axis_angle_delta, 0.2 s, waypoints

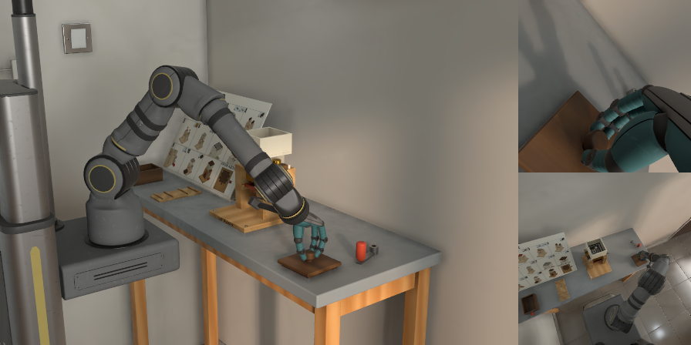R 356 -357 33, 3 0 -100, 100 8 3, 18, tips 12 23 105, 20 53 106, 6 54 106. Base. Camera -492 -1412 610, 54 79 -28, 83 -56 -1

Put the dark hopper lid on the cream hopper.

position: 0.0 0.0 0.0; gripper: 0.3; thumb: 0.1 1.0 -0.2; index: -0.1 -0.5 -0.1; middle: 0.0 -0.4 -0.1
base: 0.0 0.0 0.0
